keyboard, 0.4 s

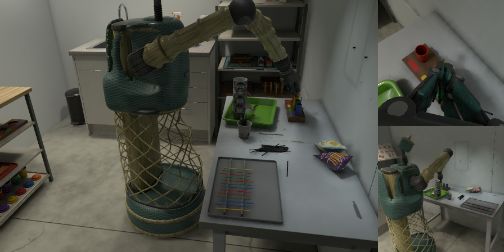R 594 643 1696, 48 85 20, 38 0 -92, 3. Base. Camera 778, -2 45 89, 100 4 0

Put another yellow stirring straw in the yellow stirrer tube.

> z5
